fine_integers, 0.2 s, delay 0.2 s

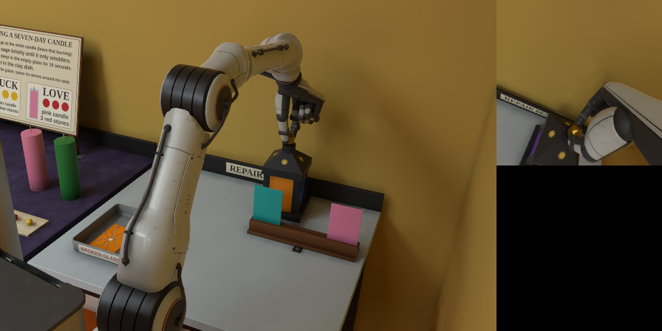R 787 101 1101, -1 1 -100, 100 -4 -1, 9, tips 22 46 176, 22 90 178, 9 63 89, -14 60 80, -31 59 72. Base. Camera -410 -451 1667, 77 44 -45, 51 -86 4
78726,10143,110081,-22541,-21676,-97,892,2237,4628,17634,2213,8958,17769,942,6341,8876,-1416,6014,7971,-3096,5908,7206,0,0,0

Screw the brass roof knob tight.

78780,10111,109970,-27684,-14698,34,0,2243,5948,17272,2390,7649,17409,941,6332,8875,-1446,6035,7958,-3037,5904,7193,0,-11,-2
